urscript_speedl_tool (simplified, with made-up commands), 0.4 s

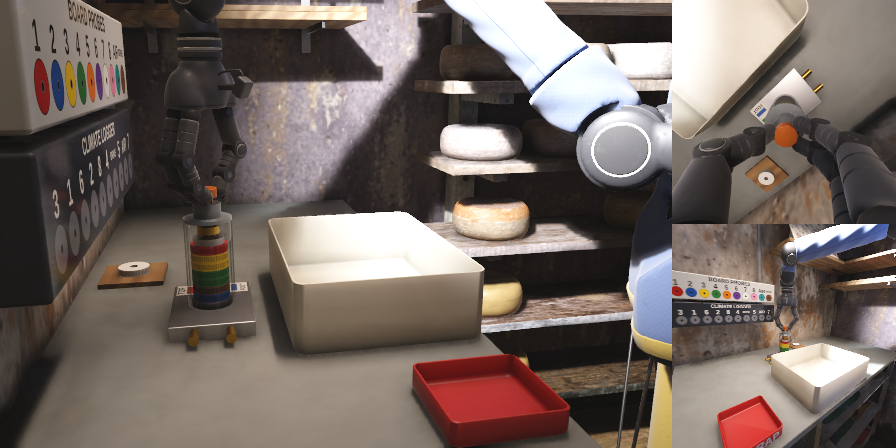R -186 161 870, 0 100 1, -58 1 -81, 19, tips 0 -21 176, 15 20 178, -15 21 178. Base. Camera 1222, 0 24 97, 100 1 0

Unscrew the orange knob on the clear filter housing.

speedl(in_tool([-0.004, 0.001, 0.000, -0.02, 0.01, -1.88]), a=5)
rq_move(247)
set_thumb([0.000, 0.000, 0.000])
set_index([0.000, 0.000, 0.000])
set_middle([0.000, 0.000, 0.000])
set_base([0.000, 0.000, 0.000])
